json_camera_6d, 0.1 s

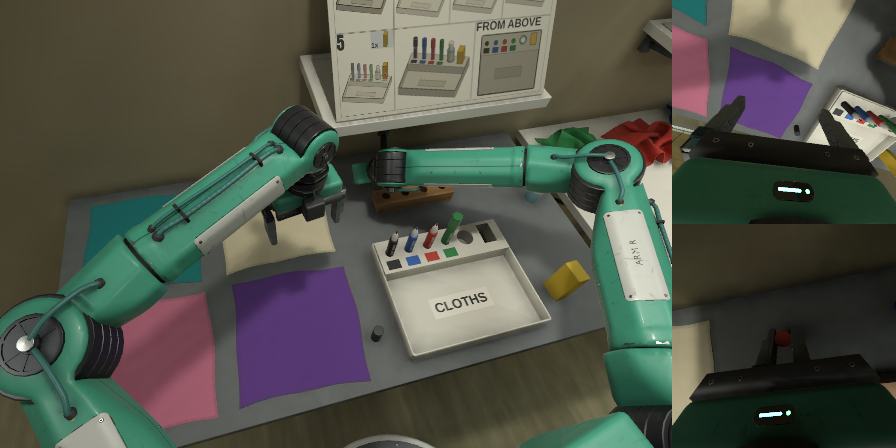R 72 -133 1042, -23 -8 97, 96 -18 21, 20. L -56 3 715, -6 57 82, 90 -32 29, 110. Base. Camera 1601, 6 -57 -82
{"right": {"position": [0.072, -0.133, 1.042], "rotation": [-0.155, -0.981, -0.114, 0.961, -0.177, 0.212], "gripper": 0.020}, "left": {"position": [-0.056, 0.003, 0.715], "rotation": [-0.428, -0.758, 0.492, 0.902, -0.321, 0.290], "gripper": 0.110}, "base": [0.000, 0.000, 0.000]}

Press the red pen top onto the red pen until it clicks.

{"right": {"position": [0.070, -0.136, 1.030], "rotation": [-0.155, -0.981, -0.116, 0.961, -0.177, 0.211], "gripper": 0.000}, "left": {"position": [-0.056, 0.003, 0.715], "rotation": [-0.428, -0.759, 0.491, 0.902, -0.321, 0.290], "gripper": 0.110}, "base": [0.000, 0.000, 0.000]}
